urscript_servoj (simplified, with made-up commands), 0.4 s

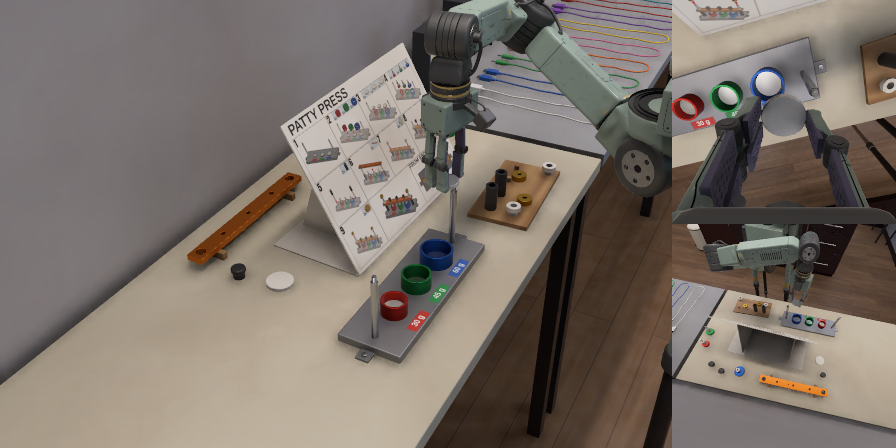R joints 24 116 -64 111 -56 103 -68, 520 243 1046, -1 -1 -100, -28 -96 1, 42. Torso joints 607. Base. Camera 51 1339 1756, 44 -70 -56, -86 -51 -4
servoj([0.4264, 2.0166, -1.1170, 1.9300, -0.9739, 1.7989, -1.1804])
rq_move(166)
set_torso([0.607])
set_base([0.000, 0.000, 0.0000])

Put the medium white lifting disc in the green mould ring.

servoj([0.1553, 1.9914, -1.2587, 1.7820, -1.0859, 1.7637, -1.2961])
rq_move(172)
set_base([0.000, 0.000, 0.0001])
